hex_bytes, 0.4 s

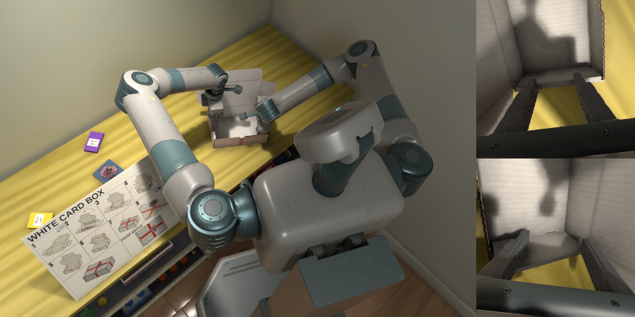R 193 1308 949, -1 86 51, -8 -51 86, 83. L 11 1285 901, 1 100 0, 20 0 -98, 58. Base. Camera 1367, 7 86 50, 100 -8 0

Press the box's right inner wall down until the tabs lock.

7D884C7857D47F180B5F88017FC8038008008008BF800800800
